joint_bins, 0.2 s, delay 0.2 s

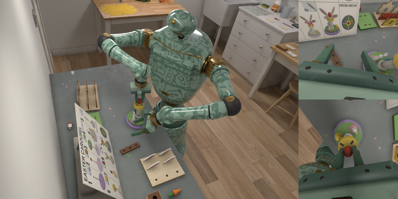R joints 112 18 -99 109 -111 98 14, 412 -27 171, 0 0 -100, 72 -70 0, 24. L joints 104 41 -114 105 -108 22 7, 555 58 126, 38 -66 -65, -87 -50 0, 78. Torso joints 281. Base. Camera 1162 489 1023, -63 -38 -68, -59 80 10

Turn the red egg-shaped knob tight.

122 128 135 127 121 137 201 33 128 128 128 128 128 128 128 180 128 128 128 128
